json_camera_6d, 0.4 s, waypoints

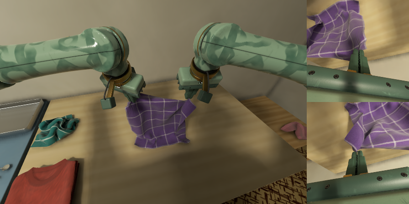R 124 -25 459, -4 46 89, -99 7 -8, 2. L -72 -13 448, 11 45 89, -92 -30 27, 2. Base. Head 0 42. Camera 1281, 0 -74 -67
{"right": {"position": [0.124, -0.025, 0.459], "rotation": [0.102, 0.886, -0.453, -0.994, 0.074, -0.079], "gripper": 0.002}, "left": {"position": [-0.072, -0.013, 0.448], "rotation": [-0.387, 0.843, -0.374, -0.915, -0.302, 0.267], "gripper": 0.002}, "base": [0.000, 0.000, 0.000], "head": [0.001, 0.732]}

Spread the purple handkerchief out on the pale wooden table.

{"right": {"position": [0.112, -0.017, 0.529], "rotation": [0.099, 0.920, -0.378, -0.994, 0.075, -0.077], "gripper": 0.004}, "left": {"position": [-0.084, -0.006, 0.516], "rotation": [-0.388, 0.871, -0.302, -0.915, -0.324, 0.239], "gripper": 0.000}, "base": [0.000, 0.000, 0.000], "head": [0.001, 0.733]}
